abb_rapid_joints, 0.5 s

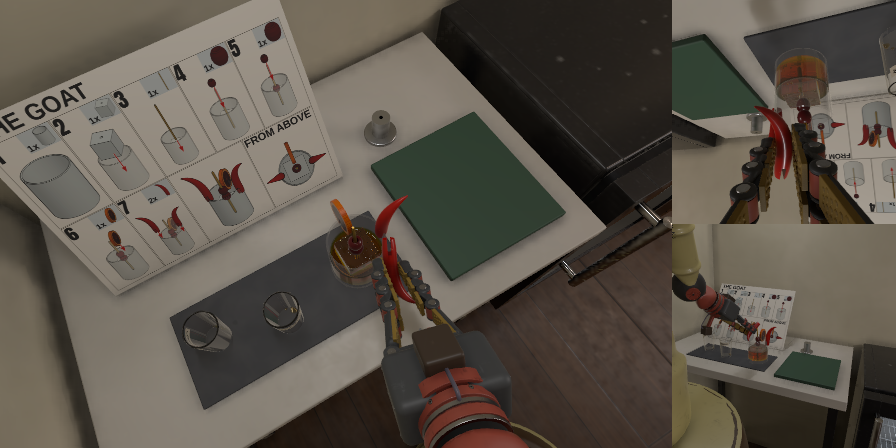R joints -41 -28 71 109 63 -36 -34, 490 209 151, 81 1 -59, -4 100 -3, 16. Torso joints 257. Camera 366 274 610, 41 -3 -91, -21 -97 -7
MoveAbsJ [-41.0,-28.2,70.8,108.7,63.4,-35.7,-34.0], vmax, fine, tool0;
g_MoveTo 15.8;
Set_torso [257.3];

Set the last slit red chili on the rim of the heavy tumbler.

MoveAbsJ [-43.3,-40.5,84.8,100.9,70.7,-35.6,14.9], vmax, fine, tool0;
g_MoveTo 10.0;
